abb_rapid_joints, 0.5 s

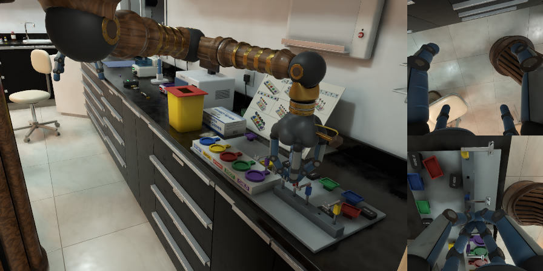R joints -8 82 96 124 103 89 -37, 391 -617 109, 3 -3 -100, -18 98 -3, 6, tips 0 -13 178, 12 -1 177, -1 13 178, -12 2 178. L joints 66 105 -86 131 -76 83 -25, 508 266 263, 0 0 -100, 0 -100 0, 195, tips 0 110 179, 110 0 179, 0 -110 179, -110 0 179. Torso joints 374. Base. Camera -336 -696 506, 83 40 -39, 45 -89 4
T_ROB_R: MoveAbsJ [-7.7,82.3,96.4,123.8,102.6,88.6,-37.2], vmax, fine, tool0;
T_ROB_R: g_MoveTo 5.9;
T_ROB_R: Set_thumb [0.0,-12.6,178.0];
T_ROB_R: Set_index [12.3,-1.5,177.5];
T_ROB_R: Set_middle [-0.9,12.9,177.7];
T_ROB_R: Set_ring [-12.4,2.2,178.2];
T_ROB_L: MoveAbsJ [66.4,105.0,-86.3,131.5,-76.4,82.9,-25.3], vmax, fine, tool0;
T_ROB_L: g_MoveTo 195.4;
T_ROB_L: Set_thumb [0.0,109.8,178.8];
T_ROB_L: Set_index [109.8,0.0,178.8];
T_ROB_L: Set_middle [0.0,-109.8,178.8];
T_ROB_L: Set_ring [-109.8,0.0,178.8];
Set_torso [373.6];
Set_base [0.0,0.0,0.0];

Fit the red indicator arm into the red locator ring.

T_ROB_R: MoveAbsJ [-8.3,85.2,91.9,124.2,97.3,90.5,-36.4], vmax, fine, tool0;
T_ROB_R: g_MoveTo 0.0;
T_ROB_R: Set_thumb [0.0,-2.8,172.0];
T_ROB_R: Set_index [-2.2,0.8,168.9];
T_ROB_R: Set_middle [1.2,-2.1,168.7];
T_ROB_R: Set_ring [4.0,-2.3,168.1];
Set_base [0.0,0.1,0.0];
